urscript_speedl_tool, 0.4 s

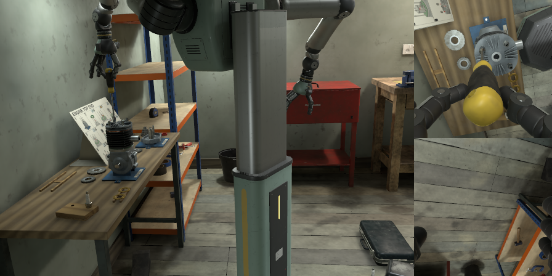R 419 394 1838, -23 96 13, -96 -21 -18, 117, tips 0 -68 145, 23 67 147, 0 67 147, -23 67 147. L -420 156 1625, 0 100 1, 91 0 -42, 28, tips 0 24 145, 23 -78 145, 0 -22 146, -23 -78 145. Base. Camera 596, -1 27 96, 100 5 0

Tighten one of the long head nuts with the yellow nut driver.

speedl(in_tool([0.000, 0.000, 0.000, 0.00, 0.00, 0.00]), a=5) # right
rq_move(17) # right
set_thumb([0.000, 0.000, 0.000]) # right
set_index([0.000, 0.000, 0.000]) # right
set_middle([0.000, 0.000, 0.000]) # right
set_ring([0.000, 0.000, 0.000]) # right
speedl(in_tool([0.000, 0.001, -0.002, 0.01, -0.01, -0.09]), a=5) # left
rq_move(196) # left
set_thumb([0.000, 0.029, 0.008]) # left
set_index([0.000, 0.000, 0.000]) # left
set_middle([0.000, -0.047, 0.015]) # left
set_ring([0.000, 0.000, 0.000]) # left
set_base([0.000, 0.000, 0.000])
